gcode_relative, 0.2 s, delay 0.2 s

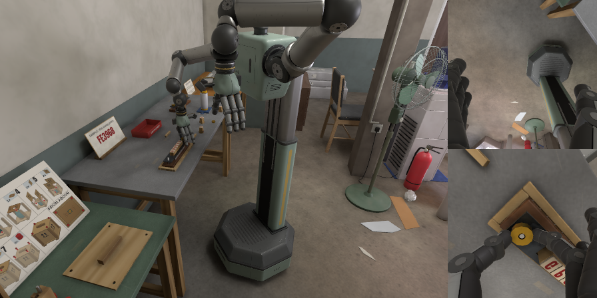R 375 -260 63, 1 -1 -100, -19 98 -1, 22, tips 0 -21 144, 23 80 145, 0 18 146, -23 77 145. L 418 361 431, 1 0 -100, 0 -100 0, 126, tips 0 76 145, 23 -74 147, 0 -74 147, -23 -74 147. Base. Camera 766 1040 757, -39 -77 -50, -89 45 0

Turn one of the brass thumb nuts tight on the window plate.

T1 G91 G1 X-0.4 Y-0.6 Z0.7 A0.0 B0.0 C-0.9 S22.1
T1 M100 (thumb) 0.0 -3.3 0.2
T1 M100 (index) 0.0 0.7 1.2
T1 M100 (middle) 0.0 4.6 0.4
